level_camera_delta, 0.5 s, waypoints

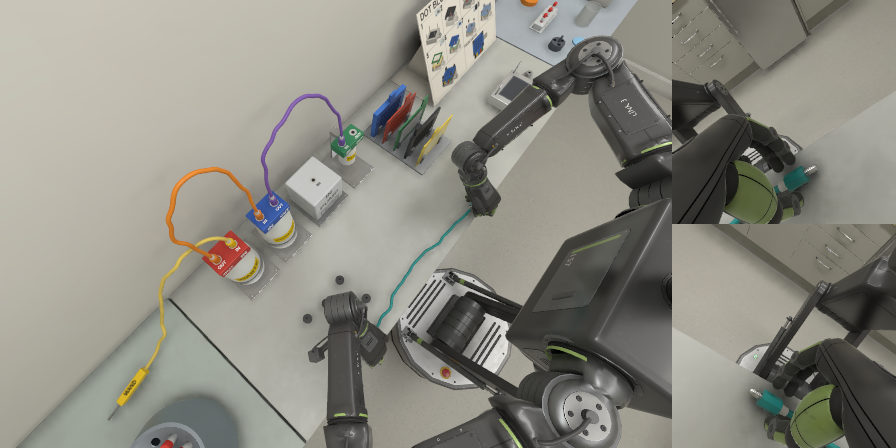R 407 844 370, 2 99 11, 75 6 -66, 27, tips 15 25 124, 24 68 125, 6 68 125, -10 41 66, -21 39 60. L 49 844 -39, -11 99 -2, -75 -6 66, 28, tips 15 -25 124, 24 -68 125, 6 -68 125, -10 -40 66, -22 -39 60. Base. Camera 1670, -2 94 34, 100 2 0

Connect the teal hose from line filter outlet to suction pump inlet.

R501512500500500500501t500499500i500501500m501501500r500500500l500500500 L501512500500500500500t500501500m500499500r500500499l500500500 B500500500
